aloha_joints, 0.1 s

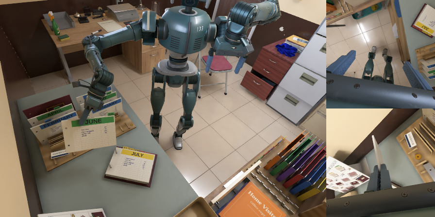R joints 72 64 -71 91 39 -74 -69, 596 -480 270, 57 -45 -69, -82 -30 -48, 3. L joints 132 15 -112 68 -49 98 -133, 492 86 489, 0 0 -100, 0 -100 0, 110. Torso joints 468. Base. Camera 1090 -203 889, -68 8 -73, 4 100 8
[2.312, 0.264, -1.963, 1.180, -0.857, 1.710, -2.320, 1.00, 1.255, 1.110, -1.237, 1.586, 0.688, -1.287, -1.208, 0.03, 0.468, 0.000, 0.000, 0.000]

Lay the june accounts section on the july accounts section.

[2.312, 0.265, -1.963, 1.180, -0.858, 1.710, -2.320, 1.00, 1.175, 1.031, -1.290, 1.688, 0.448, -1.306, -0.798, 0.00, 0.468, 0.000, 0.000, 0.000]
